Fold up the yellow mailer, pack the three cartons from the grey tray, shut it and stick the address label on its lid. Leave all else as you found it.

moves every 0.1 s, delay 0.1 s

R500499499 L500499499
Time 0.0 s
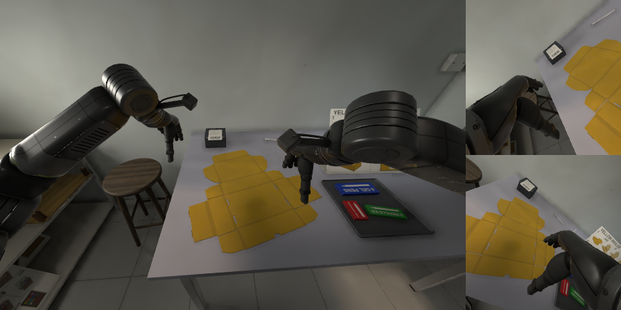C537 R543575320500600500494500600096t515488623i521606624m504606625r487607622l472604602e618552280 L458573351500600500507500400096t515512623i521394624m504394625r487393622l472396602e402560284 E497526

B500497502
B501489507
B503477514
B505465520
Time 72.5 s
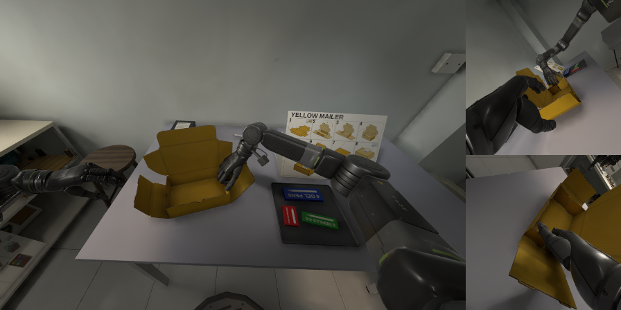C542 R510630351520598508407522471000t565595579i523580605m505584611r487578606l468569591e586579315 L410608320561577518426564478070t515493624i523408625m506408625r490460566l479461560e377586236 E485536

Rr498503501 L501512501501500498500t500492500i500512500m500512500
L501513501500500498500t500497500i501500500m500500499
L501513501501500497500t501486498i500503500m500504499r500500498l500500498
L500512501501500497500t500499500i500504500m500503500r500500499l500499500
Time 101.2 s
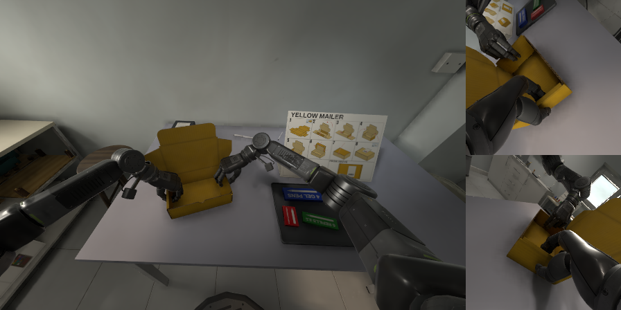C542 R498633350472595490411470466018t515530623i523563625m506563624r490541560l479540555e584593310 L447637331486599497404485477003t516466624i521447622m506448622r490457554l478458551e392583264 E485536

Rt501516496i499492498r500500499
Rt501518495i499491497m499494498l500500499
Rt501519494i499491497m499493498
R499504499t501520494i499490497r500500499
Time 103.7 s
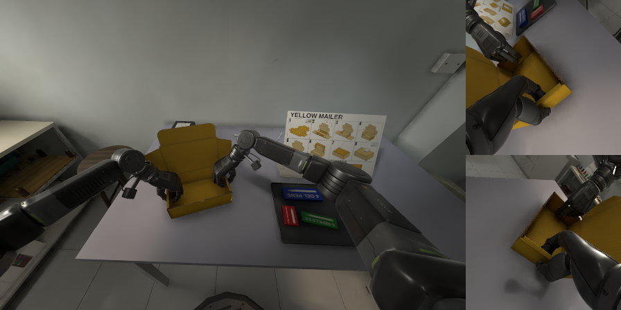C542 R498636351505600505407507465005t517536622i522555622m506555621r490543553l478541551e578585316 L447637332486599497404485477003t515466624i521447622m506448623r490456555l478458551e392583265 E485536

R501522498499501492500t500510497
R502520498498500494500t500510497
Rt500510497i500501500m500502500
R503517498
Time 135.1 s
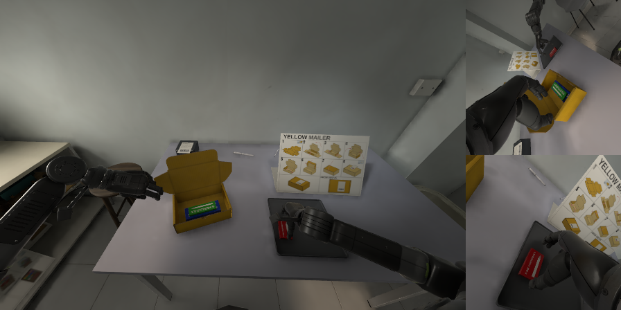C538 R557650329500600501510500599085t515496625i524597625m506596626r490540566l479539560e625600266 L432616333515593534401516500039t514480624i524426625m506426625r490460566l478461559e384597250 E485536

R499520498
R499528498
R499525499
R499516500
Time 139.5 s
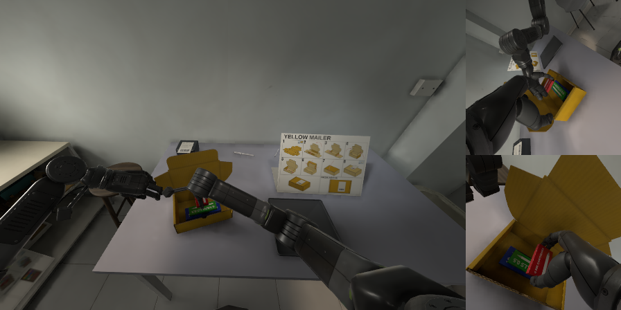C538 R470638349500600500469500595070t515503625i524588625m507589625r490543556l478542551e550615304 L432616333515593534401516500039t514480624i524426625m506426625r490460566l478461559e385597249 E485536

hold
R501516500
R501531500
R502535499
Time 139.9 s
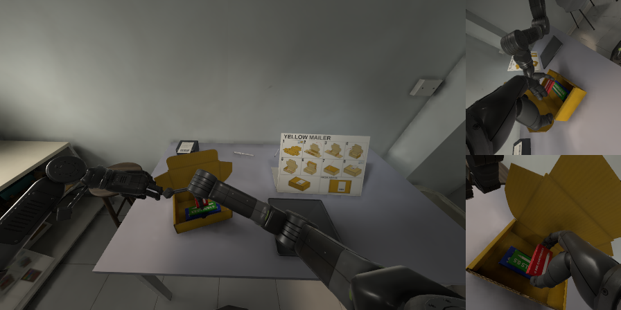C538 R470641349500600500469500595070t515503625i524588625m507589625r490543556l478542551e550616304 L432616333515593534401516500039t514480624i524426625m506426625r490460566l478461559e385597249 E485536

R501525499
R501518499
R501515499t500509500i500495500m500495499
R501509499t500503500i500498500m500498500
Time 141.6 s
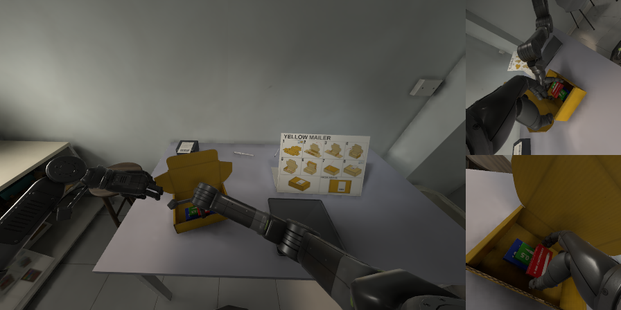C538 R470653349500600500469500595086t515497624i524597625m507597625r490540563l478539559e552620299 L432616333515593534401516500039t514480624i524426625m506426625r490460566l478461559e385597249 E485536

Rr500500502
Rr500500502
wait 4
R502498499
hold
hold
R501499500
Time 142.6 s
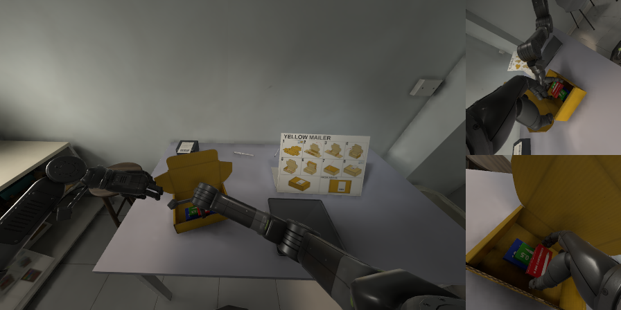C538 R470653349500600500469500595086t515497624i524597625m507597625r490540566l478539560e552620299 L432616333515593534401516500039t514480624i524426625m506426625r490460566l478461559e385597249 E485536

hold
R501487499 L502498498498497499500t501506500i500494500m500494500
R501467498 L505498495495491497500t501507500i500493500
R504452497501497500500t500506500i500494500m500494500e502486514 L507497492492486496500
R509454496501493501500t500512500i500489500m500489500 L508497490491484496500i500498500m500498500
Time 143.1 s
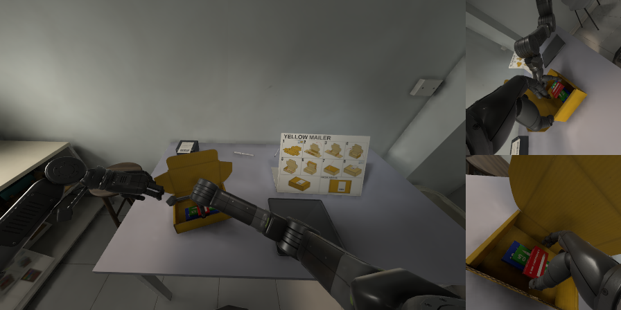C538 R470646348500600500469500595085t515497624i524597625m507597625r490540566l478539560e552619300 L433616332515594531402518493049t515485624i524421625m506421625r490460566l478461559e385597248 E485536

R517465496501488501500t500512500i500488500m500488500 L508497491491483496500t500501500
R523476497501484502500t500511500i500489500m500489500 L508497492491483495500
R526483497502481503500t500504500i500498500m500498500 L508497492491483495500
R527486497502479504500t500501500i500499500m500499500 L507497491490483495500
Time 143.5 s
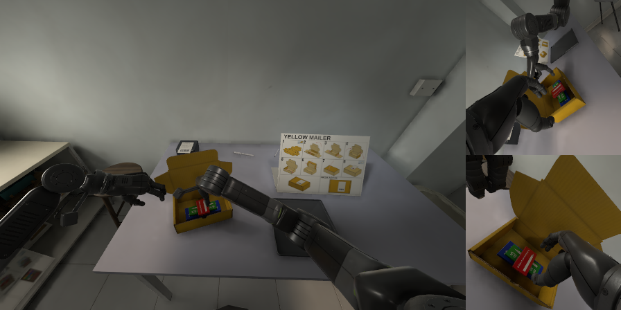C538 R476634348498600502454497589058t515510624i524583625m507583625r490540566l478539560e558615305 L436615329515596523407522469052t515487624i524420625m506420625r490460566l478461559e383598245 E485536

R526486496502479503500i500499500m500499500 L507497491490483496500
R526485497502479503500t500505500i500496500m500496500r500500499l501500499 L508498491490483495500
R526486497502479503500t500502500i500498500m500498500r500501500l501500500 L506499493493487496500
R527486497502480504500t500503500i500499500m500499500r500501500 L504499496496493498500
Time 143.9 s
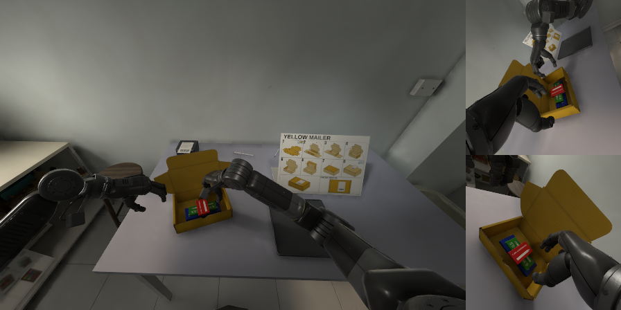C538 R485629347493600504432492573054t515512624i524581626m507581625r490540566l479539559e573613304 L438615325517598514418522447052t515487624i524420625m506420625r490460566l478461559e381598241 E485536

R527486497502480504500t500500499i500499500m500499500r500500501 L502498498
R527486496502480503500t500500499
R527486497503479503500t500499500
R526485497503479503500t500500501
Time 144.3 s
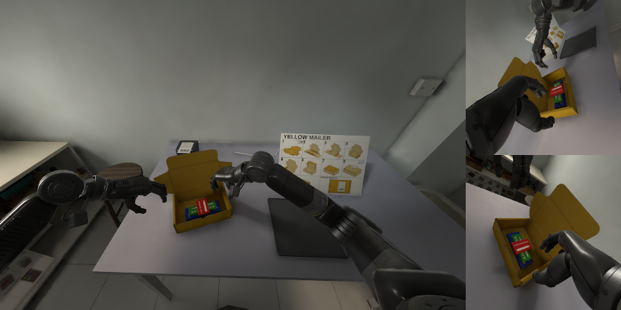C538 R495624346488599504415487552052t515513624i524580626m507580625r490540566l479539560e587609303 L438615325517598512420521444052t515487624i524420625m506420625r490460566l478461559e381598240 E485536

R526486497502479503500
R526486497502479503500
R527486497502479503500
R526486497502479503500
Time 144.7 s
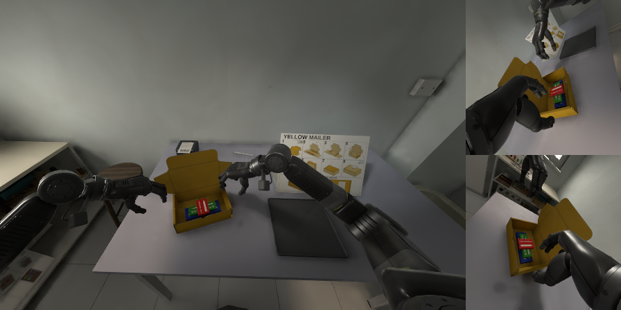C538 R504619345483598504405482526052t515513625i524580626m507580625r490540566l479539560e597603301 L438615325517598512420521444052t515487624i524420625m506420625r490460566l478461559e381598240 E485536

R521488497502484503500
R511493498501491502500
hold
R500499499
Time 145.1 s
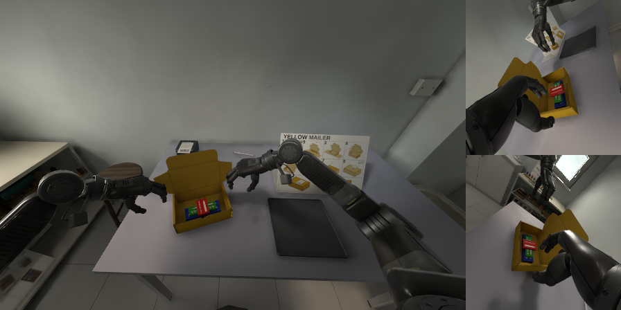C538 R511615344479598503403479509052t515514625i524580626m507580625r490540566l479539560e602600300 L438615325517598512420521444052t515487624i524420625m506420625r490460566l478461559e380598240 E485536

hold
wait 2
R500502499 L500502499
R500510499e499510501 L500510499e501513501
R500520499499500500500e498522502 L500519499e503526502
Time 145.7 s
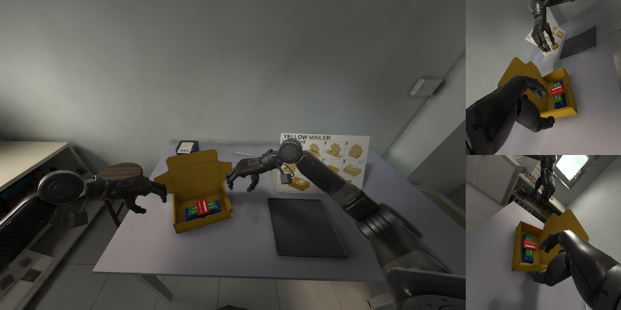C538 R511616344479598502403479509052t515514625i524580626m507580625r490540566l479539560e602600300 L438615325517598512420521444052t515487624i524420625m506420625r490460566l478461559e381598240 E485536

R500526499e498531502 L501526499e503535503
R500524500e498531503 L500524500e502534503
R500518500e499527504 L500519500e500529504
R500508499501500500500e499517503 Le500519503
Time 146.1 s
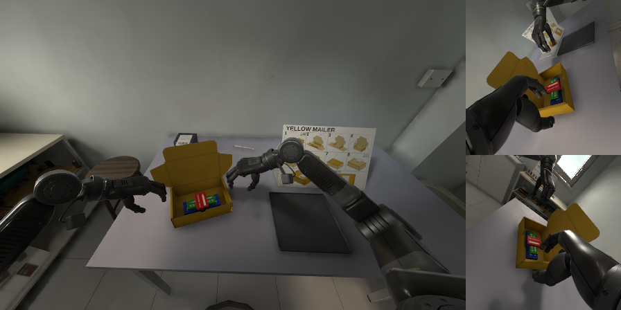C540 R512616340479598501403479509052t515514625i524580626m507580625r490540566l479539560e602600296 L439615321518598512420521444052t515487624i524420625m506420625r490460566l478461559e383599237 E485536

hold
hold
L500499498
hold
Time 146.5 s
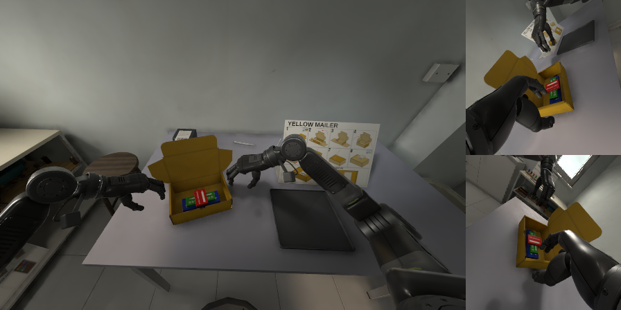C541 R512614339479598502403479509052t515514625i524580626m507580625r490540566l479539560e602601296 L440613319517598512420521444052t515487624i524420625m506420625r490460566l478461559e383600236 E485536

hold
Re503496501
Re509486503
Re515476504
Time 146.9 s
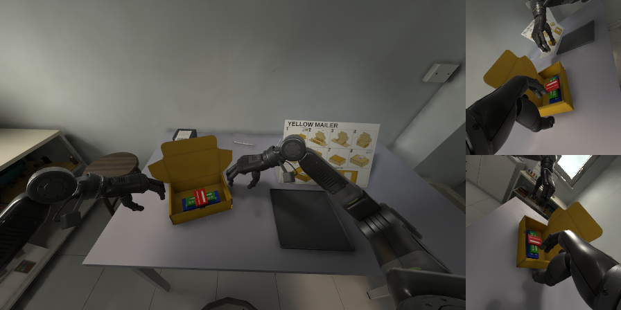C541 R512614339479598502403479509052t515514625i524580626m507580625r490540566l479539560e602601296 L440614319517598512420521444052t515487624i524420625m506420625r490460566l478461559e383600236 E485536

Re516472505
Re515471505
Re513472504
Re511473504
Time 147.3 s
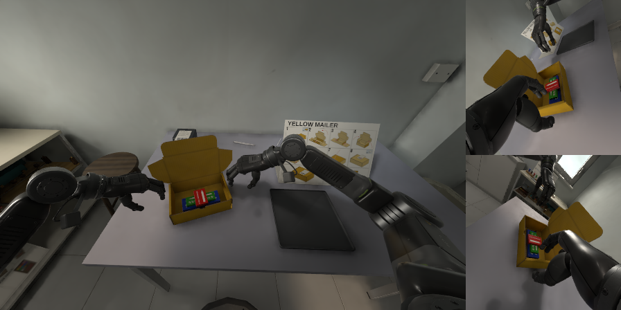C541 R512614339479598502403479509052t515514625i524580626m507580625r490540566l479539560e608592297 L440614319517598512420521444052t515487624i524420625m506420625r490460566l478461559e383600236 E485536

Re509475503
hold
hold
hold
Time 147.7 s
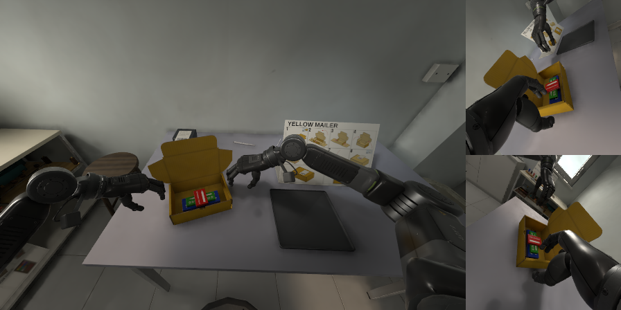C541 R512614339479598502403479509052t515514625i524580626m507580625r490540566l479539560e611583299 L439614319517598512420521444052t515487624i524420625m506420625r490460566l478461559e383600236 E485536

hold
R500495504503493500500t500502500i500498500m500498500e497497504 L498495502504506502500t500498500i500502500m500502500
R500492509507486501500t500505500i500495500m500495500 L496491506508513503500t500495500i500505500m500505500
R500490513509482501500i500495500 L493488509510518505500t500495500
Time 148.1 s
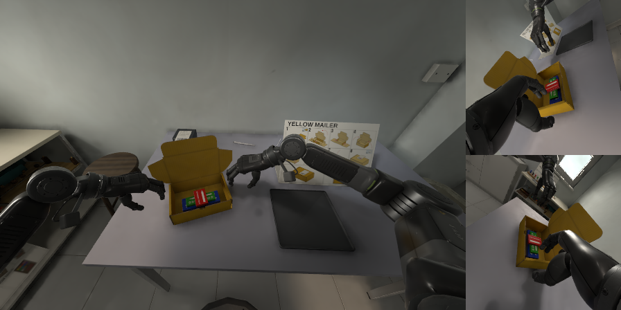C541 R512613340479598503402479504050t515514625i524579626m507579625r490540566l479539560e611583299 L439613320517598514417522448050t515486624i524421625m506421625r490460566l478461559e383600237 E485536

R500491513509481501500t500501500i500499500m500499500 L493488509510518505500t500495500i500504500m500504500
R500490513509481501500t500505499i500497499m500498499r500500499l500500499 L493488508510518505500l501500500
R500489514510481501500t500502500i500498500m500498500l500499500 L493488508510518505500t500499500
R500489513510482502500t500504499i500497500 L493489509510518505500t500498500i500502500m500502500
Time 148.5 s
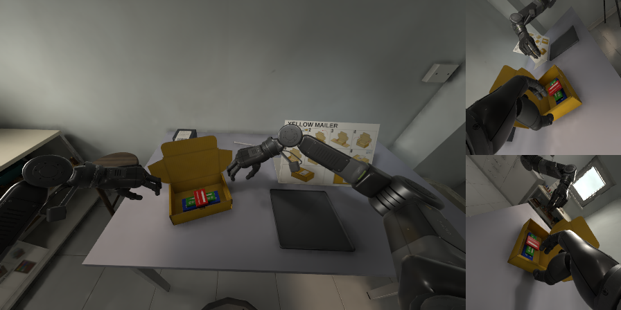C541 R512610346476597509405478477041t515519624i524575625m507575625r490540566l479539559e606583303 L436609324515596523407521472040t515481624i524425625m506426625r490460566l478461559e384599242 E485536

R500490513509482502500t500508499i499496500m500496500r500500498l500500498 L493488511510518505500t500492499i500505499m500504499r500500498l500500499
R499490514509482501500t500499500i500501500m499500500r500500501l500501500 L494489512510518505500t499500500i500501500m500499500r501500500l500500501
R498490515509481501500i500501500m500501500r500500501l500500501 L495488513510518505500i500499500m500498500
R497489515510481501500 L495489514509518506500t500504501r500500501
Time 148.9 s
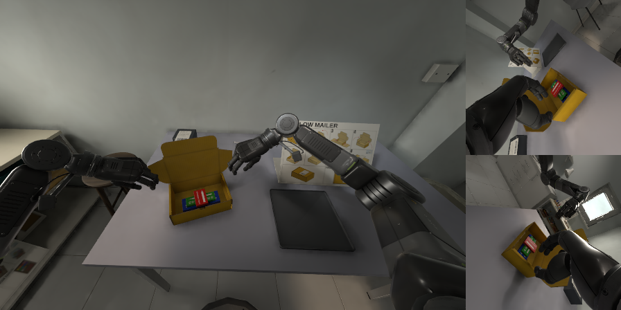C541 R512606351471594515414481453035t515523624i523573625m506573625r490540565l479539559e600583307 L434605329515593532401517497035t515478624i524428625m506427625r490460565l478461559e386596248 E485536

R496490515510482501500 L495489516509518506500
R495489516510482500500 L496489518509518506500i500499500
R494490517511482500500 L496488519509518506500
R493489517511482500500 L496488520509518506500
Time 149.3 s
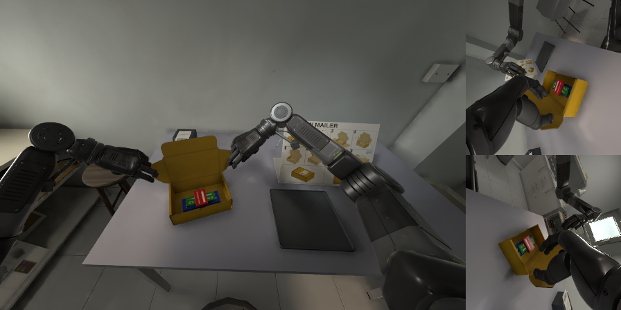C541 R510603358465592519428487431039t515520624i524574625m506574625r490540566l479539560e592581313 L432601335517590539403509522040t515481625i524426625m506426625r490460566l479461560e389592257 E485536

R492490518511483500500 L496489520509518507500
R491489518511483500500 L496489520510518507500
R491489518511483500500 L496489520510518507500
R491489518511482500500 L495489520509518506500
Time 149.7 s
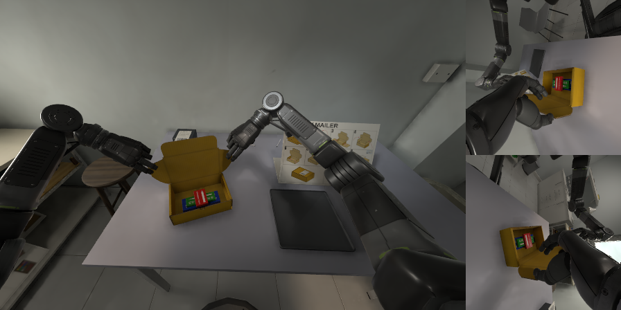C541 R506599365460589523446497416039t515519624i524574625m507574625r490540566l479539560e581577318 L430597343519587545411497545040t515481625i524426625m506426625r490460566l479461560e394585266 E485536

R491488519511482500500 L496489519508517506500
R491489519511482500500 L497492513506511504500
R492489517510483500500
R494493510507489500500
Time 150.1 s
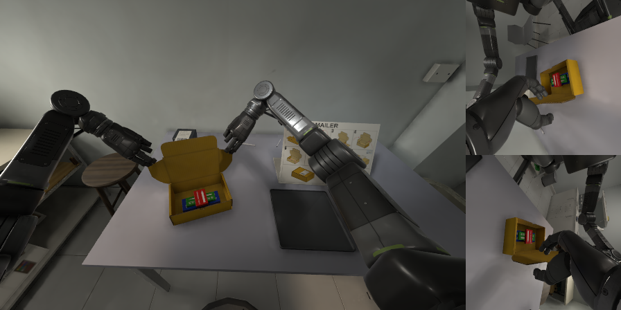C541 R503595372454585525467509406039t515519624i524574625m507574625r490540566l479539560e569570321 L429594350523584549421487560040t515481625i524426625m506426625r490460566l479461560e399578274 E485536

R497495504504495500500
hold
hold
L501499499
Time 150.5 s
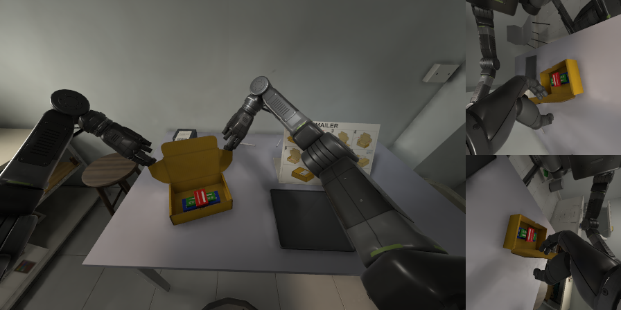C541 R502594375452584525474514404039t515519624i524574625m507574625r490540566l479539560e564566323 L429594350523584550421486560040t515481625i524426625m506426625r490460566l479461560e399577274 E485536

hold
R500499498
hold
R500499498
R500499498
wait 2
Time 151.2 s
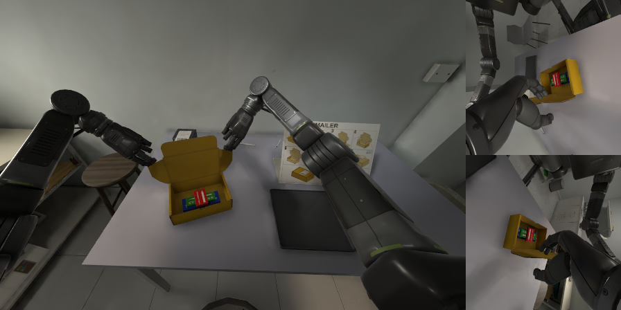C541 R501594374452584525474514404039t515519624i524574625m507574625r490540566l479539560e564566323 L429594350523584550421486560040t515481625i524426625m506426625r490460566l479461560e399578274 E485536

hold
R500511498t500505500i500495500m500495500e502503500 L502511499t500494499i500505500m500505500
R499523498 L503524500
R499533498t500505500i500495500m500495500 L503533500t500494500
R498530498t500501500i500499500m500499500 L503530500i500504500m500504500
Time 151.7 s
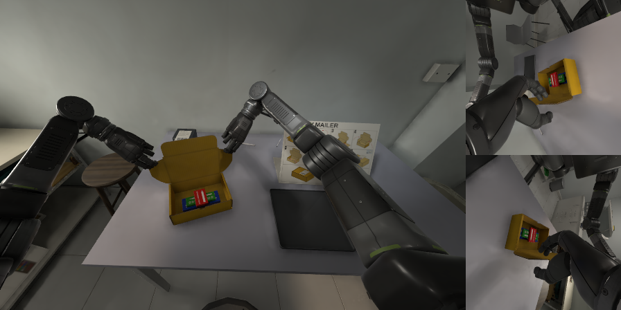C541 R501599374452584525474514404031t515524624i524569625m506570625r490540566l479539560e565568322 L430599350523584550421486560031t515476624i524430625m506430625r490460566l479461560e399580273 E485536

R498520498t500508498i500496499m500496499r500500499l500500499 L502520499t500494499m500503499r500500499l500500499
Rt500501500i500498500m500498500r500501500 Lt500499500i500501500m500501500r500500499
Rt500507498i500496499m500497499r500500499 L500500499t500492498i500503499m500503499
Rt501515496i499492498m499493498r500500497l501501498 Lt501485496i499508498m500507498r500500497l501500497
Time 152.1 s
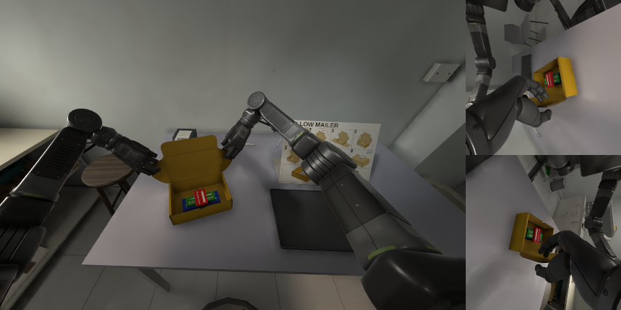C541 R500606374452584525474514404024t515528624i524566625m506567625r490540566l478539559e565572322 L430606350523584550421486560024t515472624i524433625m506433625r490460565l478461559e399584272 E485536

Rt500502501i500497501m500496501r500500501l500500501 Lt500498501i500504501m500503501r500500501l501500500
Ri500499501r500500501l500500501 L501499499t499502502i500502501m500502501
Rt499491502i501499501m500503501 Lt499509502i501501501m500497501
Rt500494501i500495500m500503500 Li500505500m500497500l500500501
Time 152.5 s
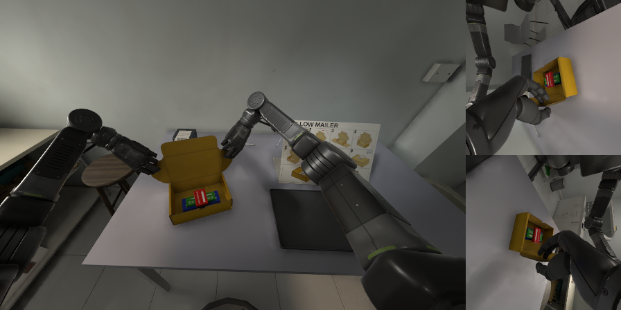C541 R500606374452584525474514404016t515531624i523562625m506563625r490540566l478539560e565572322 L430606350523584550421486560015t515468624i524438625m506437625r490460566l479461559e399584272 E485536

Li500505500
Ri500495500 Li500505500
Ri500495500 Li500506500
Ri500495500 Li500505500
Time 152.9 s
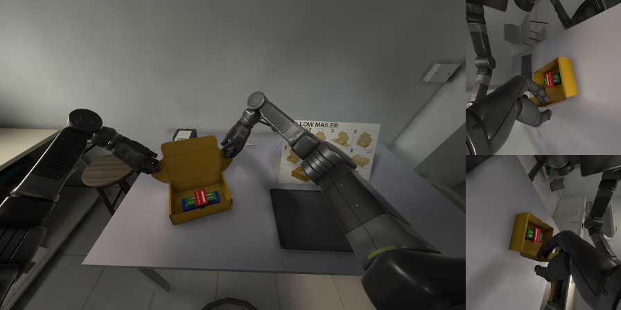C541 R500606374452584525474514404019t515527625i524557625m506566625r490540566l478539560e565572322 L430606350523584550421486560018t515472624i524443626m506434625r490460566l479461560e399584272 E485536

Ri500495500 Li500506499
Rt501511498i499496499m500496499 Lt502486496i498506497m500506498r500500498l500500499
Rt502525492i498491495m500489496r500500497l501501498 Lt503473490i497511494m499513495r500500497l500500497
Rt500505500i500498500m500496500r499500500l501500500 Lt504465485i496514493m499517493r500500497
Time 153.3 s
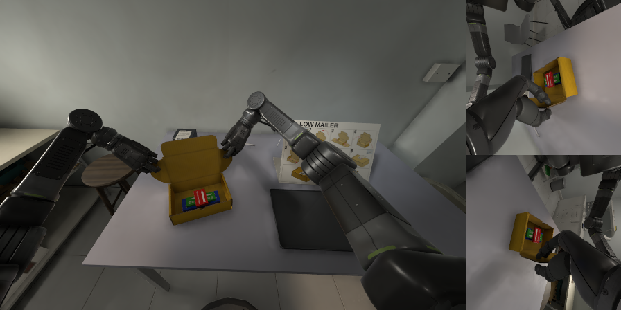C541 R500606374452584525474514404011t516532624i523551625m506564625r490540566l478539560e565572322 L430606350523584550421486560008t515466623i523450624m506437624r490460565l479461559e399584272 E485536

Rt499495501i501502501m500498501r500500501 Lt503477491i497512494m500509496r500500497
Rt500505499i499497499m500499500r500500501 Lt503478491i497514494m500509497r500500497l501499498
Rt502521492i497491495m499492496r500500497l500500498 Lt504476489i496517492m500509496r500500497l501499498
Rt504534484i495483492m499485492r500500497 Lt504475488m499509496r500500497l501499498
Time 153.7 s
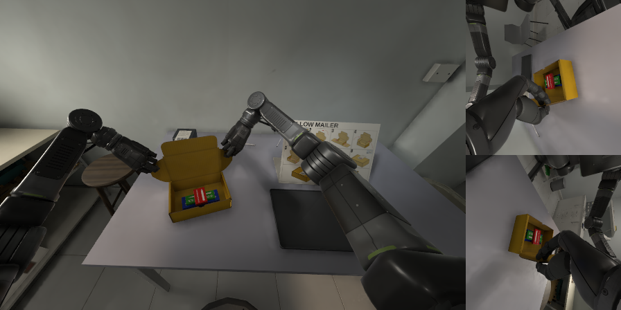C541 R500606374452584525474514404004t515535623i523550625m506559624r490540566l479539559e565572322 L430606350523584550421486560000t515461622i525450624m506442623r490460562l479460556e399584272 E485536

Rr500500497l501500497 Lt504471486i493517492m499511495r500500497l500500498
Rt504528486i495483492r500500497l501501497 Li493517492m499512495l500500498
Rt505529486i495483492m499487494
Rt505529485r500500497l500500498 Lt506470485i494519490r500499498l500499498
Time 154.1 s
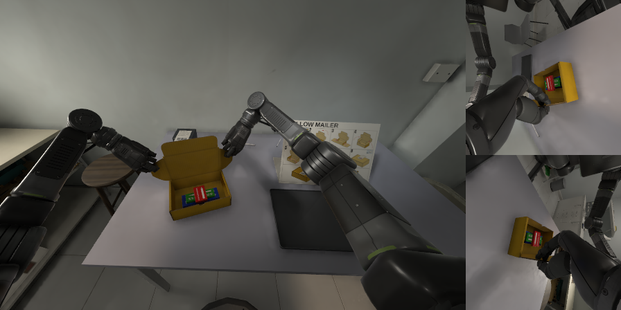C541 R501606374452584525474514404000t515539623i524549625m506557623r490540562l479540556e565572322 L430606350523584549421486560000t514462623i523451625m507443623r490460559l479460553e399584272 E485536

Rt505530485r500500497l500500498
hold
Ri496482491r500501498l500501498 Lr499499499l500499499
R500499497500502501500 L501499498
R502501488499507504500 L506501490502494497500
